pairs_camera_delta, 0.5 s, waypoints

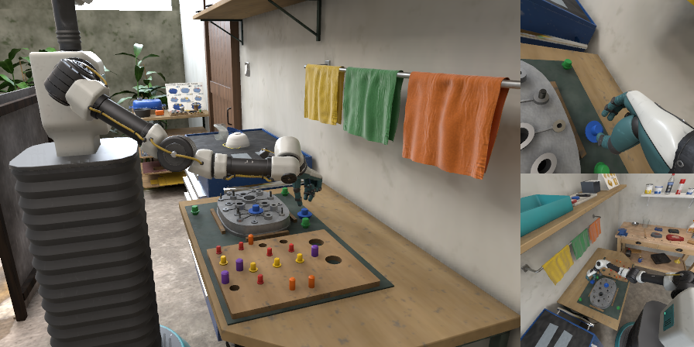R 143 84 1251, 6 93 36, 62 -31 72, 32, tips 15 23 124, 24 70 126, 6 70 126, -10 40 66, -22 39 60. Base. Camera 535, -2 -95 -31

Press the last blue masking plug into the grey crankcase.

position x=+3 y=+28 z=+7 grip=+1 thumb thumb_x=+0 thumb_y=+0 thumb_z=+0 index index_x=+0 index_y=-1 index_z=+0 middle middle_x=+0 middle_y=-1 middle_z=+0 ring ring_x=+0 ring_y=+0 ring_z=+0 little little_x=+0 little_y=+0 little_z=+0 | base forward=+0 left=+0 turn_left=+0.0
